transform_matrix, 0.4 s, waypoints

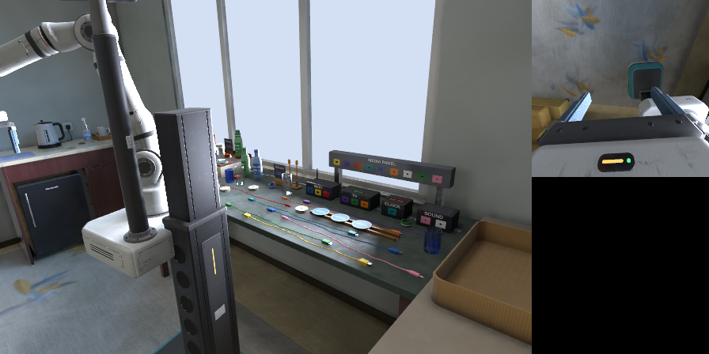R 366 306 435, 0 0 -100, 1 -100 0, 110. Base. Camera -869 604 615, 57 -77 -30, -81 -58 -6
matrix: 1.000 0.009 0.004 0.366 0.009 -1.000 0.003 0.306 0.004 -0.003 -1.000 0.435; gripper: 0.110
base: 0.000 0.000 0.000

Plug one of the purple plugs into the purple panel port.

matrix: 1.000 0.000 0.000 0.371 0.000 -1.000 -0.002 0.310 0.000 0.002 -1.000 0.431
base: 0.000 0.000 0.062
